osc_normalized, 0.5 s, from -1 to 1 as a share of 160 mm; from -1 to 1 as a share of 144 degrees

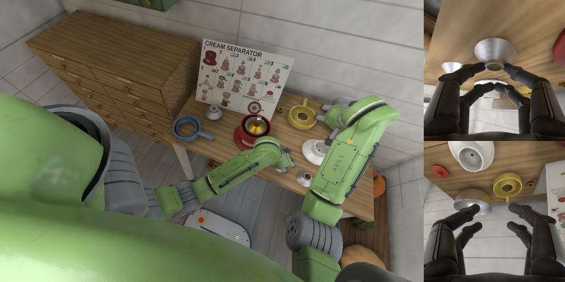R 599 -226 232, 63 -10 -77, 15 99 0, 47, tips 18 -31 146, 18 31 146, -18 31 147, -18 -31 147. L 483 -153 42, 42 -45 -79, 73 69 0, 28, tips 18 21 146, 18 -23 146, -18 -7 141, -18 7 141. Base. Camera 92 25 734, 44 19 -88, 40 -92 0

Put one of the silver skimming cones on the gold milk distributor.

[0.000, 0.000, 0.000, 0.000, 0.000, 0.000, 0.26, 0.000, 0.000, 0.000, 0.000, 0.000, 0.000, 0.000, 0.000, 0.000, 0.000, 0.000, 0.000, 0.079, 0.156, 0.439, 0.000, 0.001, 0.042, 0.79, 0.000, 0.041, 0.019, 0.000, -0.053, 0.022, 0.000, -0.055, 0.027, 0.000, 0.055, 0.027, 0.000, 0.000, 0.000]
